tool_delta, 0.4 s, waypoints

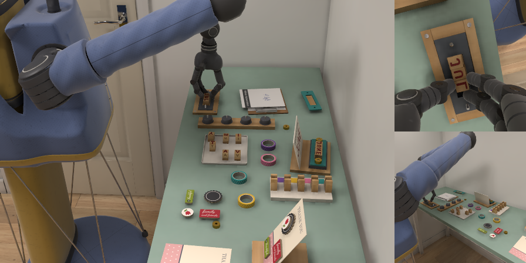R 8 945 1783, -5 100 -3, -92 -3 40, 14, tips 0 -19 177, 15 19 178, -15 16 177. Base. Camera 985, -2 53 85, 100 4 0

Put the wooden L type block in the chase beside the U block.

R500500503500500500501t500499500i500501500m500501500
